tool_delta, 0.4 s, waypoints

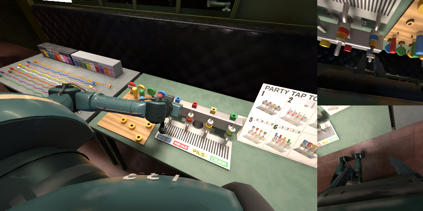R 460 203 -36, 0 100 0, 85 0 -52, 110. L 66 408 417, 36 57 74, -90 0 44, 22. Base. Head 32 45. Camera 587, 0 71 71, 100 0 0

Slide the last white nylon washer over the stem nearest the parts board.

R500500500 L521500515500500500478 E500500
